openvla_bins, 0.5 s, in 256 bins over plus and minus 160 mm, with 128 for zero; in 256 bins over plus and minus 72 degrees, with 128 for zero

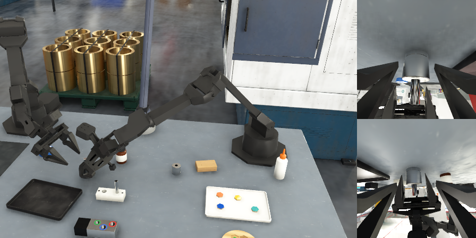R -356 124 1146, 77 64 3, 34 -45 82, 66. L -302 166 1137, -64 54 54, -33 45 -83, 61. Camera 724, 3 -88 -48

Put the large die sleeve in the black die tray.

128 128 128 128 128 128 255 136 122 128 129 130 127 238
